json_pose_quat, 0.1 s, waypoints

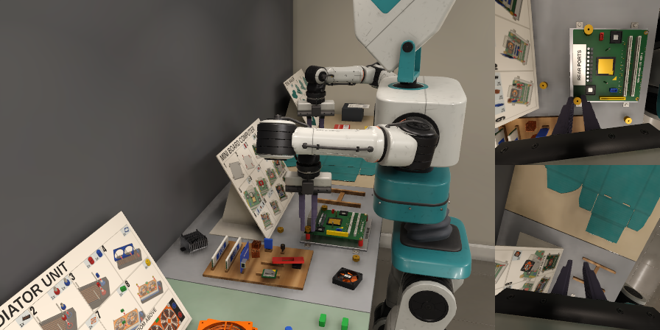R 370 -310 168, 0 0 -100, -97 -23 0, 26. L 317 80 51, 0 0 -100, -99 -15 0, 19. Base. Camera 82 1303 722, 30 -88 -36, -95 -31 -3
{"right": {"position": [0.370, -0.310, 0.168], "rotation": [0.000, -0.784, 0.621, 0.000], "gripper": 0.026}, "left": {"position": [0.317, 0.080, 0.051], "rotation": [0.000, 0.758, -0.652, -0.002], "gripper": 0.019}, "base": [0.000, 0.000, 0.000]}

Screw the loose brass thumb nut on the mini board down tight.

{"right": {"position": [0.369, -0.310, 0.168], "rotation": [-0.001, -0.784, 0.620, -0.001]}, "left": {"position": [0.318, 0.079, 0.052], "rotation": [0.001, 0.763, -0.647, 0.000], "gripper": 0.027}}
